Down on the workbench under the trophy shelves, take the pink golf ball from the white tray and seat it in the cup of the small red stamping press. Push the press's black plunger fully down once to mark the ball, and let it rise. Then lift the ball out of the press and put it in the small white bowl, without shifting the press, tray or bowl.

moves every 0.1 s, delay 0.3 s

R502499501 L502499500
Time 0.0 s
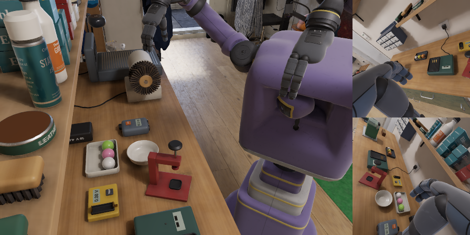C535 R485578469500600501448501414082t517489604i526592607m507592607e522567550 L568569383500600500551501586083t517511604i526408607m507408607e650548383

hold
R502499500
Re498496501 Le500497499
R501499500e498493502 L502500500e501494498
Re498492503 L502500501e501493498
Re498492503 Le501493498
Re498490504 Le501491498
Re498489505 Le501489497
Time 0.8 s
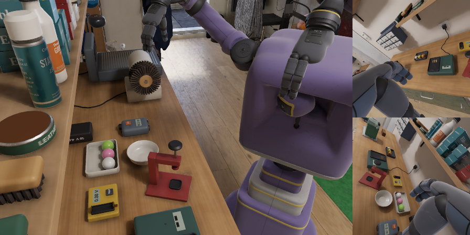C535 R485578469500600501448501414082t517489604i526592607m507592607e522564552 L568569384500600499551501586083t517511604i526408607m507408607e650546382

Re499487505 Le501488497
R501499501e499486505 Le502488498
Re499486504 Le501488498
Re499486504 Le501488498
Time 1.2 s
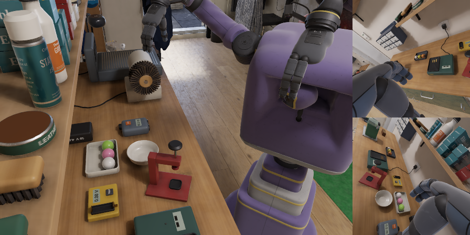C535 R485578469500600501448501414082t517489604i526592607m507592607e521560554 L568569384500600499551501586083t517511604i526408607m507408607e651541381

Re499485504 Le501488498
Re499484504 Le500488498
Re500483503 Le500488498
Re500483503 Le500488498
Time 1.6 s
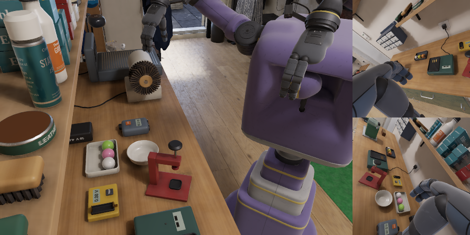C535 R485578469500600501449501414082t517489604i526592607m507592607e521553556 L568569383500600500552501586083t517511604i526408607m507408607e652535380

R501499501e499483503 L502498500e500488498
Re499485502 Le500489498
R501498501e499487501 Le499491499
Re499490500 Le499493499
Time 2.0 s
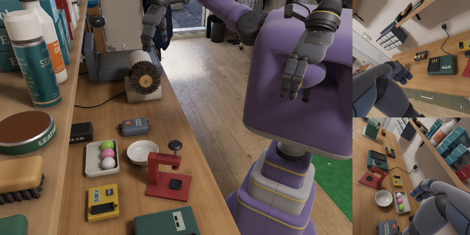C535 R485578469501600500449501414082t517489604i526592607m507592607e522546558 L568569383500600500552500586083t517511604i526408607m507408607e652529380

R502498500500501501500e499492500 Le499494500
R502498500e499495500 L502498501
R502497501500500500500e498498499
Re498499498
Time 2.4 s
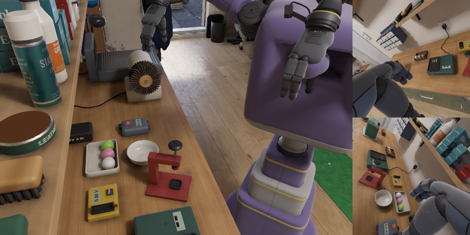C535 R485578469500600500449501414082t517489604i526592607m507592607e522541559 L568569383500600500552500586083t517511604i526408607m507408607e652526379

hold
hold
hold
R496506495500503499500t500509501i500491500m500491500
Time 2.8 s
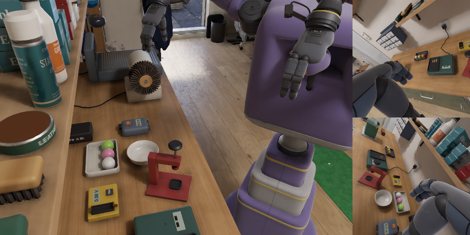C535 R485578469500600501448501414082t517489604i526592607m507592607e522540559 L568569384500600500552500586083t517511604i526408607m507408607e652525379

R490514490500507498500t500511501i500488500m500488500
R483524483500510496500i500488500m500488500
R478530478499513495500t500505500i500496500m500496500
R474535476499515495500
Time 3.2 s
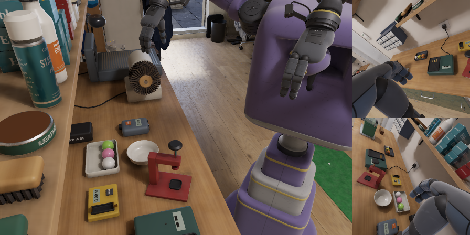C535 R483581467502600501444502417072t517496605i526585607m507585607e519541557 L568569384500600500551500586083t517511604i526408607m507408607e652525379

R473536475499516495500t500510501i500494500m500497500
R474537475499516494500t500503500i500497500m500497500
R473537476499516494500t500510500i500494500m500497500
R473537476499516494500t500498500i500500499m500500499e484564462
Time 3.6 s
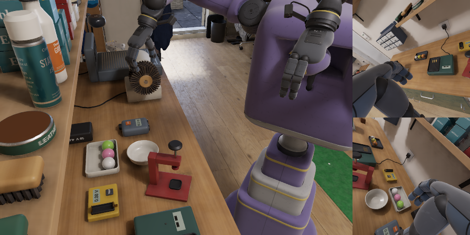C535 R472596456510599498428506431061t517503606i526579607m507579607e507553545 L568569384500600500552500586083t517511604i526408607m507408607e652525379

R474538475500516494500i500501500m500501500e489554457
R474537474500516495500i500501500m500501500e493544455
R474537474500516495500
R474537475499516495500
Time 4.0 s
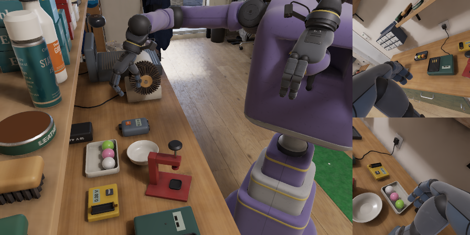C535 R460613445519598494415514450055t517506606i526577606m507577606e499579529 L567569384500600500552500586083t517511604i526408607m507408607e653525379

R474536475499516495500
R475535476499515495500
R477531477499513496500
R483524482500510497500
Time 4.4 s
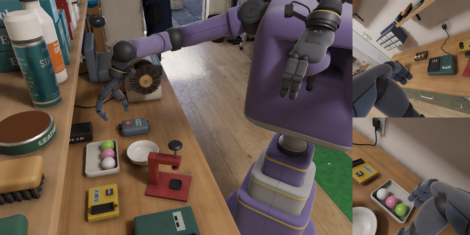C535 R446631431527595487406523474057t517504606i526577607m507577607e499592510 L568569384500600500551500586083t517511604i526408607m507408607e653525379

R488515488500508498500
R494506494
hold
hold
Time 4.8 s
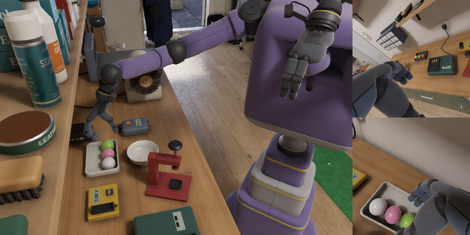C535 R440641424530594483405528487057t517504606i526577607m507577607e501595492 L568569383500600500551500586083t517511604i526408607m507408607e653525379

hold
hold
hold
R502497501
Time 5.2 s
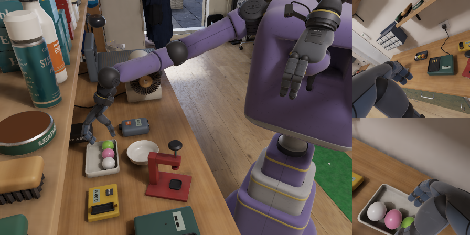C535 R439642424529594483405527487057t517504606i526577607m507577607e501594491 L568569384500600500552500586083t517511604i526408607m507408607e653525379

R503496501
R503496501
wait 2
R503505498
R505512495
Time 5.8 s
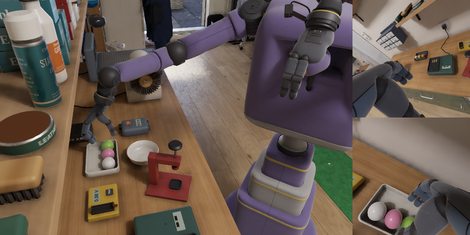C535 R439641424529594482405527487057t517504606i526577607m507577607e501594491 L568569384500600500552500586083t517511604i526408607m507408607e653525379

R506518493
R505520493
R505519494
R505515497
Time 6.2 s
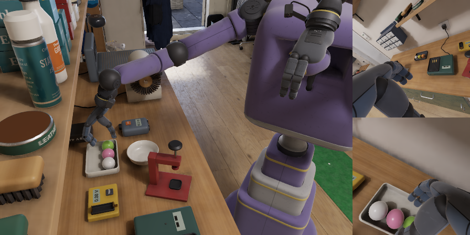C535 R440645422529594482405527487057t517504606i526577607m507577607e502596489 L568569384500600500552500586083t517511604i526408607m507408607e653525379

R504512499
R503509500
R503504500
R503500500
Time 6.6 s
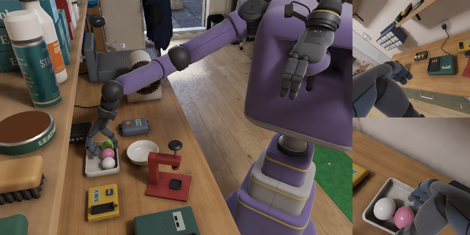C535 R441653420529594483405527487057t517504606i526577607m507577607e504599486 L568569383500600500552500586083t517511604i526408607m507408607e653525379

hold
hold
Rt500504500i500494500m500494500
Rt500510500i500488500m500488500
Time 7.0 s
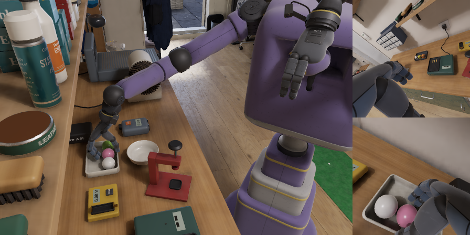C535 R442656420529594482405527487057t517504606i526577607m507577607e505599485 L568569384500600500552500586083t517511604i526408607m507408607e653525379

Rt500510500i500488500m500488500
Rt500510500i500490500m500490500
Rt500508500i500495500m500495500
Rt500500499i500498499m500499499
Rt500506499i500495498m500498499
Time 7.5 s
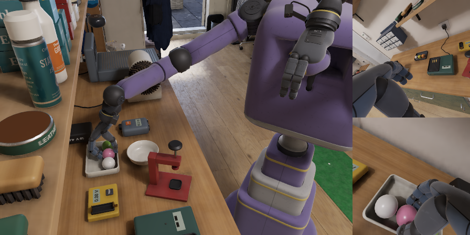C535 R442656420529594482405527487037t517513606i526565607m507565607e505599485 L568569384500600500552500586083t517511604i526408607m507408607e653525379

Rt500512498i500491498m500496499
R502496501t501514498i500491498m500496499
R502489501t501516497i500488497m500493499
R502479501
R502468501498503502500
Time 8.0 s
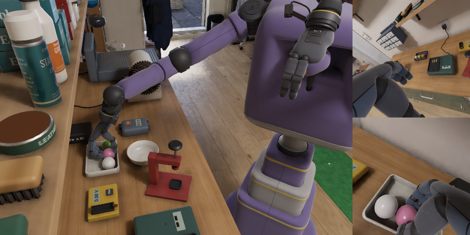C535 R442655420529594482405527487035t517513606i526564606m507564606e505599485 L568569384500600500552500586083t517511604i526408607m507408607e653525379

R503461501495506504500t500515497
R511465502493508506500
R520473503492509507500e497503534
R530481504492509508500
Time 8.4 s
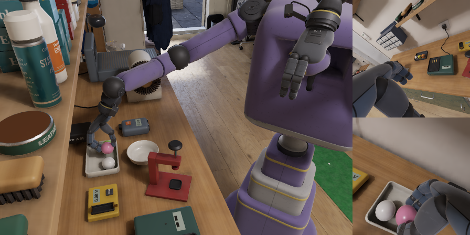C535 R442644420525594478403524490034t518513606i526563606m507563606e502598492 L568569384500600500552500586083t517511604i526408607m507408607e653525379

R539488504492509508500
R546494502491510508500
R550497500490511509500
R552500498490511509500
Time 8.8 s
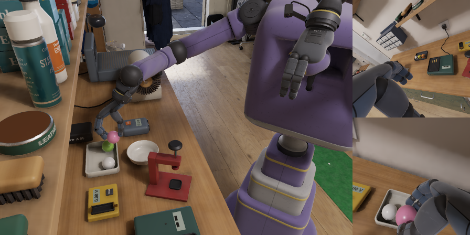C535 R456636421509592462401511503034t518513605i526563606m507563606e502600508 L568569384500600500552500586083t517511604i526408607m507408607e653525379

R551503494490511509500
R550507490489511509500
R549510487489512509500
R548511485490512509500e524532478
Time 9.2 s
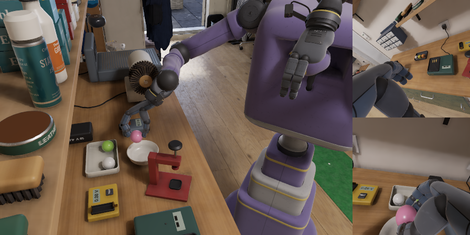C535 R477637420489585448402499519034t517513605i526563606m507563606e507607514 L568569384500600500552500586083t517511604i526408607m507408607e653525379

R547512483490511509500e527531473
R545513483490511509500e530530472
R541513484492510509500e531526472
R535510485493508508500t499516498e528520474
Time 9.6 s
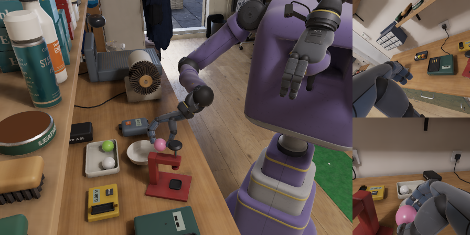C535 R497642413470573438407492536034t517513605i526563606m507563606e517621506 L568569384500600500552500586083t517511604i526408607m507408607e652525379

R529509487494507506500e526516478
R521507491495505504500e523513484
R511503496
hold
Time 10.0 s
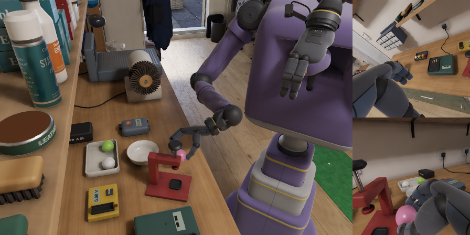C535 R509646407456563436413488548034t517513606i526563606m507563606e530631496 L568569383500600500551500586083t517511604i526408607m507408607e652525379

hold
hold
R501498500
hold
R501499500
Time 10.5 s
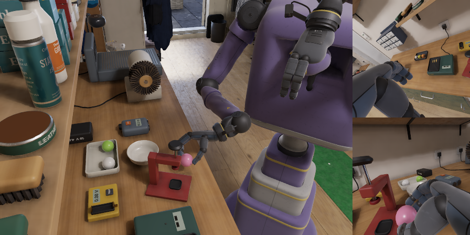C535 R512647406454561435414488549034t517513606i526563606m507563606e533632495 L568569383500600500552500586083t517511604i526408607m507408607e652525379

hold
hold
R497499493
R492501485
R488502478
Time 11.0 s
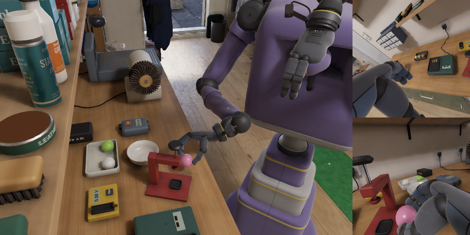C535 R512647406454561435414488549034t517513606i526563606m507563606e533632495 L568569383500600500552500586083t517511604i526408607m507408607e652525379

R487504476
R488505477
R490507481
R495508489
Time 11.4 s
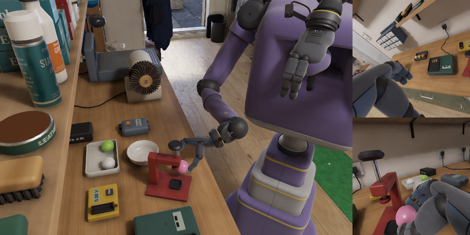C535 R507648397454561435414487549034t517513606i526563606m507563606e534631487 L568569383500600500552500586083t517511604i526408607m507408607e652525379

R499508497
Re499499498
R501501501
hold
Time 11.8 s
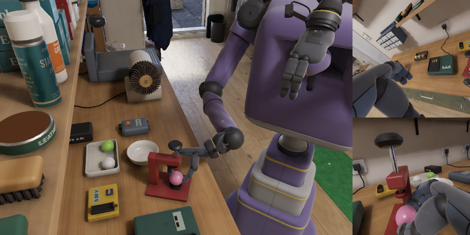C535 R504652391454561435414487549034t517513606i526563606m507563606e536631482 L568569383500600500552500586083t517511604i526408607m507408607e652525379

hold
Rt500512498i500492498m500496499
Rt500504500i500497500m500498500
Rt500499500i500501500m500501500
Rt500497500i500503500m500503500
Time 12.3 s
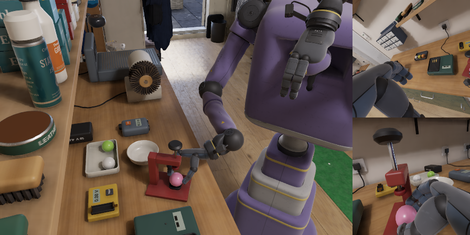C535 R504653391454561435414487549034t517513606i526563606m507563606e535630482 L568569383500600500552500586083t517511604i526408607m507408607e652525379

Rt500495500i500505500m500505500
Rt499489499i500513499m500513499
Rt500493500i500511500m500511500
Ri500507500m500507500
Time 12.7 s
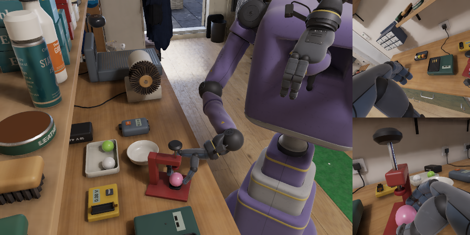C535 R504653391454561435414487549039t517511606i526566607m507566607e535630482 L568569383500600500551500586083t517511604i526408607m507408607e652525379

hold
Rt500501500
hold
hold
